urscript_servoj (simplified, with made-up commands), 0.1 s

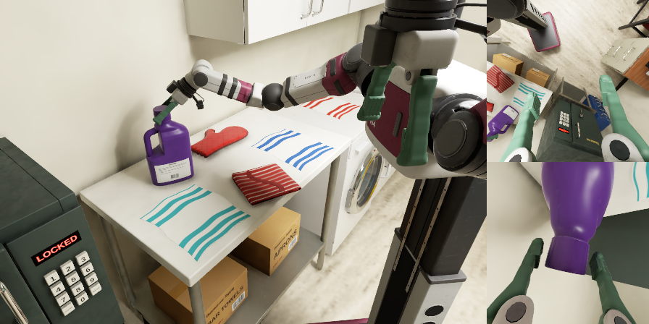R joints 47 37 63 34 -64 -3, 681 -432 268, 75 0 -66, 0 100 0, 80. L joints 16 145 102 -33 96 -169, 271 288 540, 0 0 -100, 0 100 0, 100. Torso joints 927. Camera 471 628 727, -6 -84 -54, -100 8 -2
right: servoj([0.8177, 0.6379, 1.0972, 0.5985, -1.1177, -0.0461])
right: rq_move(51)
left: servoj([0.2859, 2.5379, 1.7743, -0.5687, 1.6731, -2.9413])
left: rq_move(0)
set_torso([0.927])

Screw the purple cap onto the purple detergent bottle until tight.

right: servoj([0.8325, 0.6914, 1.0395, 0.7978, -1.0975, -0.2556])
left: servoj([0.2850, 2.5370, 1.7734, -0.5703, 1.6731, -2.9418])
